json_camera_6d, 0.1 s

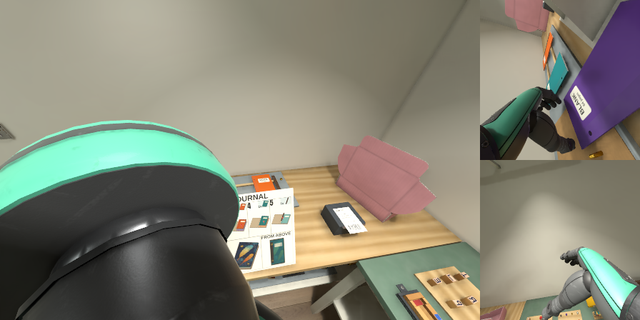R 546 130 -213, 34 2 94, 94 -4 -34, 96, tips 15 -12 123, 21 106 124, 4 106 125, -13 107 122, -28 104 102. L -266 211 787, -12 29 95, -96 22 -19, 76, tips 15 -1 124, 21 -92 125, 4 -92 125, -12 -93 122, -27 -94 107. Base. Head 58 38. Camera 693, 0 -79 -62
{"right": {"position": [0.546, 0.130, -0.213], "rotation": [-0.032, -0.999, 0.034, 0.939, -0.042, -0.342], "gripper": 0.096, "thumb": [0.015, -0.012, 0.123], "index": [0.021, 0.106, 0.124], "middle": [0.004, 0.106, 0.125], "ring": [-0.013, 0.107, 0.122], "little": [-0.028, 0.104, 0.102]}, "left": {"position": [-0.266, 0.211, 0.787], "rotation": [0.266, 0.930, -0.253, -0.957, 0.223, -0.185], "gripper": 0.076, "thumb": [0.015, -0.001, 0.124], "index": [0.021, -0.092, 0.125], "middle": [0.004, -0.092, 0.125], "ring": [-0.012, -0.093, 0.122], "little": [-0.027, -0.094, 0.107]}, "base": [0.000, 0.000, 0.000], "head": [1.011, 0.663]}

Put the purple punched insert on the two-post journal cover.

{"right": {"position": [0.546, 0.130, -0.213], "rotation": [-0.032, -0.999, 0.034, 0.939, -0.041, -0.342], "gripper": 0.096, "thumb": [0.015, -0.012, 0.123], "index": [0.021, 0.106, 0.124], "middle": [0.004, 0.106, 0.125], "ring": [-0.013, 0.107, 0.122], "little": [-0.028, 0.104, 0.102]}, "left": {"position": [-0.264, 0.204, 0.772], "rotation": [0.264, 0.918, -0.296, -0.959, 0.217, -0.183], "gripper": 0.088, "thumb": [0.015, 0.007, 0.124], "index": [0.021, -0.101, 0.125], "middle": [0.004, -0.101, 0.125], "ring": [-0.012, -0.101, 0.122], "little": [-0.027, -0.101, 0.104]}, "base": [0.000, 0.000, 0.000], "head": [1.009, 0.662]}
